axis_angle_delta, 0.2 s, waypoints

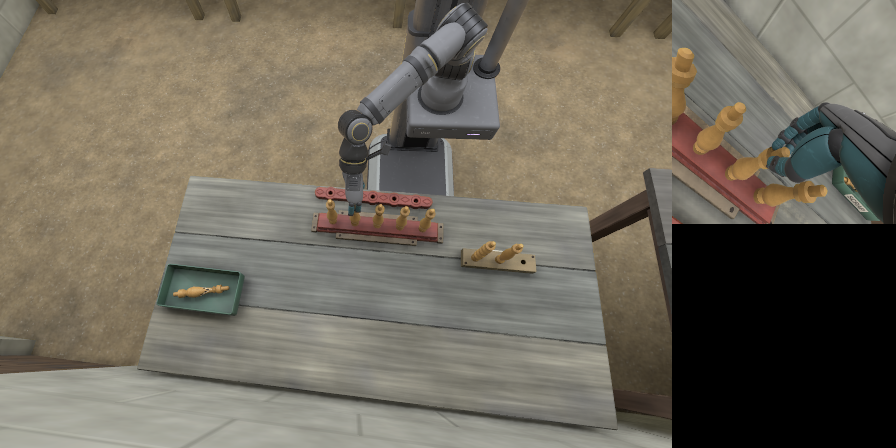R 515 -258 165, 0 0 -100, 100 -4 0, 8, tips 12 30 104, 18 50 104, 3 51 104. Base. Camera 879 -245 1020, -34 -7 -94, -7 100 -5

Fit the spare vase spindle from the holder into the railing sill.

position: 0.1 0.1 0.3; rotation: 0.04 0.96 0.29 0.3; gripper: 1.5; thumb: 0.0 -0.5 0.1; index: 0.0 0.6 0.1; middle: 0.0 0.6 0.1
base: 0.0 0.0 0.0
